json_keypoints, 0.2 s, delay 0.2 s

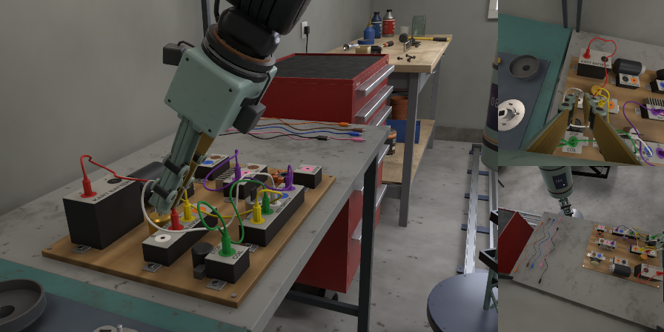R 1014 381 124, 42 -35 -84, -59 -80 4, 11. Base. Camera 1008 1030 397, -17 -92 -34, -98 20 -5
{"arm": {"points": [963.7, 422.7, 225.0, 1022.8, 393.8, 123.5, 1004.2, 368.7, 124.6]}, "base": [0.0, 0.0, 0.000]}

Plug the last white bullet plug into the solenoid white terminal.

{"arm": {"points": [961.4, 421.8, 200.6, 1018.4, 388.8, 99.8, 1006.4, 372.8, 100.2]}, "base": [-0.1, -0.1, 0.000]}
